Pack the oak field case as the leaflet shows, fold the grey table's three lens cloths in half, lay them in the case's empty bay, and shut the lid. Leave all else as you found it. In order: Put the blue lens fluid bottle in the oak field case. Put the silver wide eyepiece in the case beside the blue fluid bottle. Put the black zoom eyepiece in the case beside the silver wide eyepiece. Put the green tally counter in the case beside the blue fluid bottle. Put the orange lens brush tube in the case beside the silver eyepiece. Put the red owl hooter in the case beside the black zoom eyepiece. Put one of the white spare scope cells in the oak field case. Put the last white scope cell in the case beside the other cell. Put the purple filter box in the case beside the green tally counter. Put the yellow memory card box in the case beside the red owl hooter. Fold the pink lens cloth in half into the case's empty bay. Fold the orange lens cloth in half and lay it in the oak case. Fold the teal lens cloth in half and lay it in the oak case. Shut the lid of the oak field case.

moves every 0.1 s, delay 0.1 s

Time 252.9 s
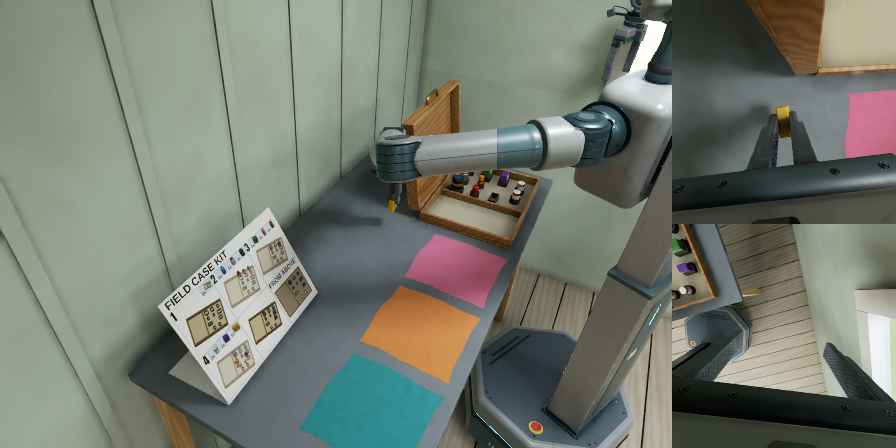C537 R758663690500600500581500559128e823627645 L552733587510597522591501458017e538638493

L560498472500501499500
L562499477500502499500
L564499484
L565499494499502499500e497507528
L565499505e496510544
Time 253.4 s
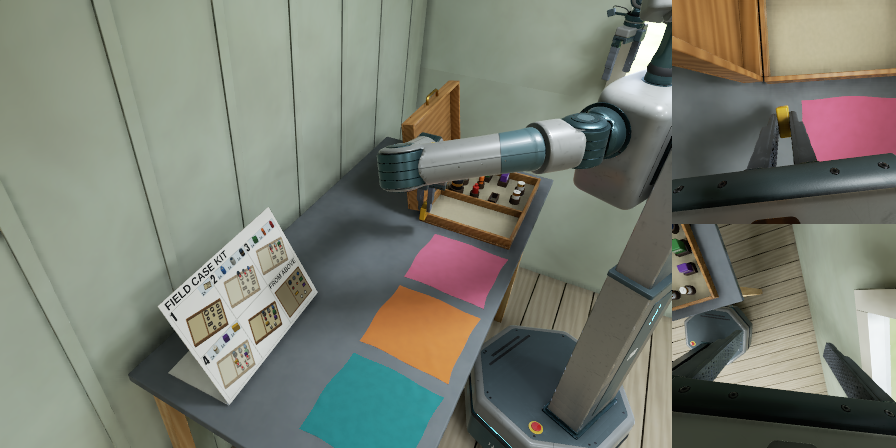C537 R758662690500600500581500559128e822627645 L577732577510597522590501457017e538640488

L562499517499502500500e496511560
L560499526500502500500e499514569
L555499534500503500500e503514575
L553499539e508515578
L550499542501502499500e514513578
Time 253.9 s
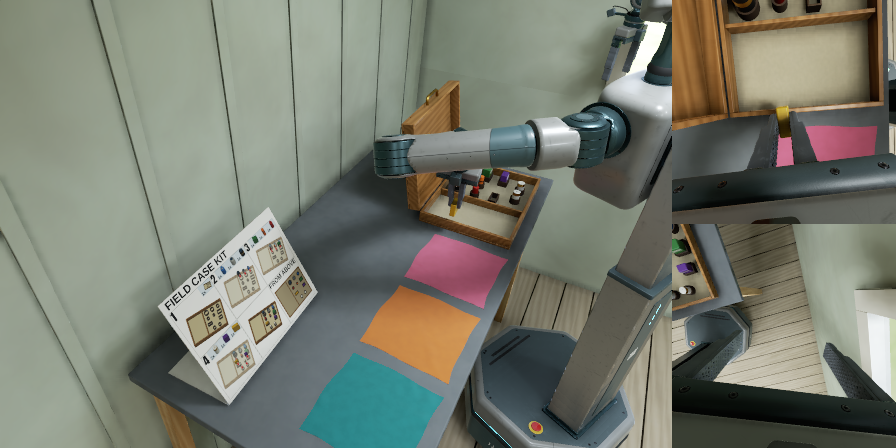C537 R758662691500600500581500559128e822627645 L600732582510597521589500455017e538645511

L550498544501502499500
L549498544
L549498544501502500500
L548499543501502500500
L547499541e532507564
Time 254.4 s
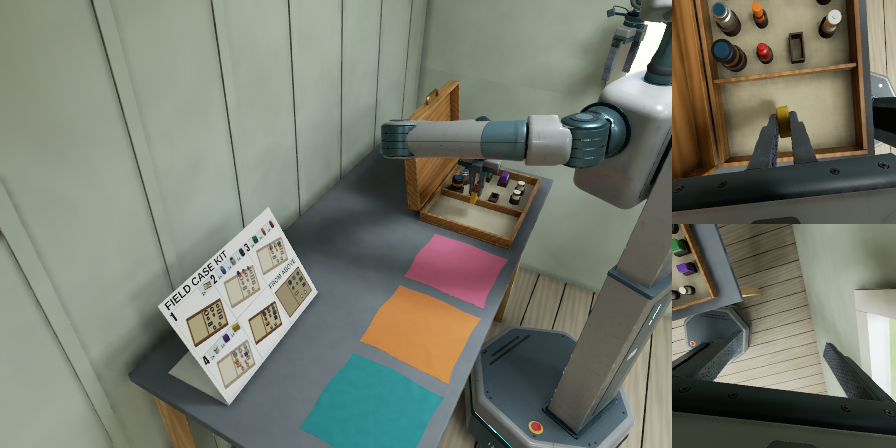C537 R758662691500600500581500559128e823627645 L623732602511597521588500452017e545650543

L544499539501502499500
L540499536
L534503531
L528507525500501500500
L521511519
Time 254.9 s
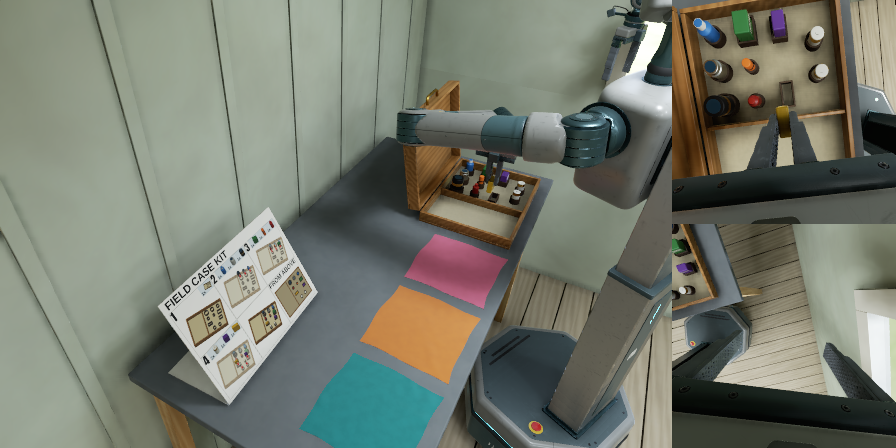C537 R758662691500600500581500559128e823627645 L640732617512597521587500450017e558653566

L515513514
L509512509
L505509505
hold
hold
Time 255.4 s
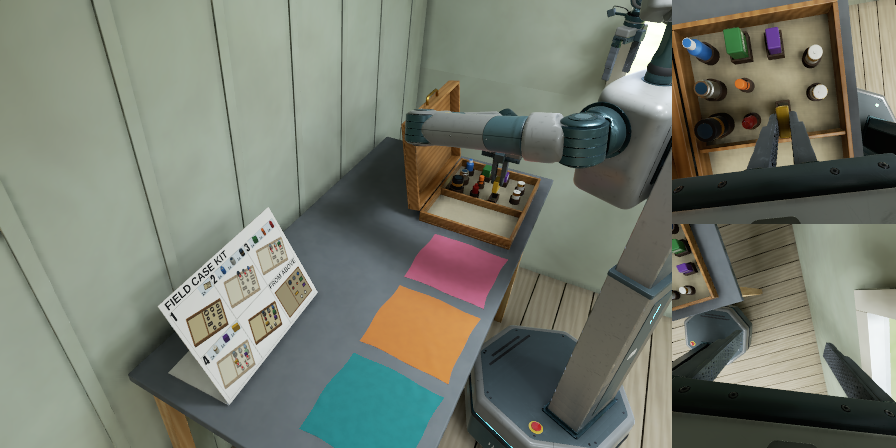C537 R758662691500600500581500559128e822627645 L647737625512597520586500449017e565657573

hold
hold
L500501498
L500503499
L500506499501500500500
L500509499
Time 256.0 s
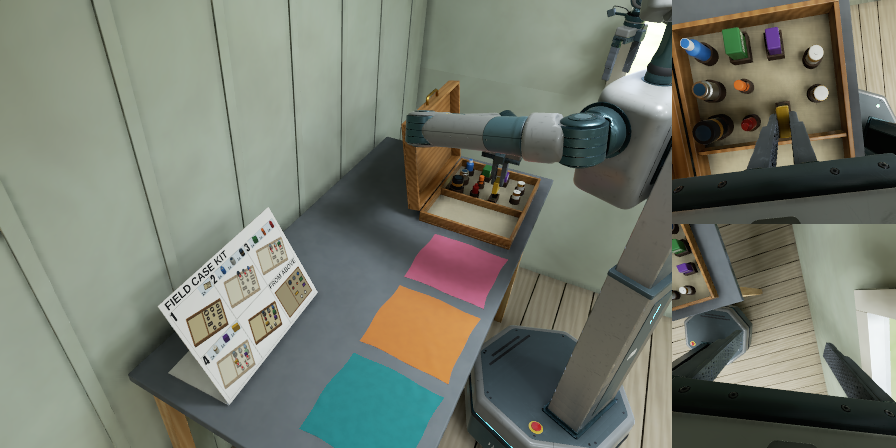C537 R758662691500600500581500559128e823627645 L648738625512597520586500449017e565658573

L499511499
L499512499
L499512499
L500512499
L500511499e503504501
